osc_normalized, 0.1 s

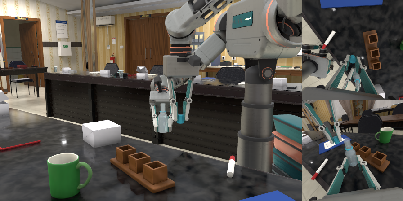R 519 315 116, 13 90 -41, 99 -14 0, 31. L 479 407 176, 0 1 -100, 100 4 0, 21. Camera 653 1242 374, -10 -98 -18, -99 10 -1

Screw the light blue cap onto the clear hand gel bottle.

[0.000, 0.000, 0.000, 0.000, 0.000, 0.000, 0.71, 0.046, -0.099, 0.097, -0.004, -0.002, 0.102, 0.99]
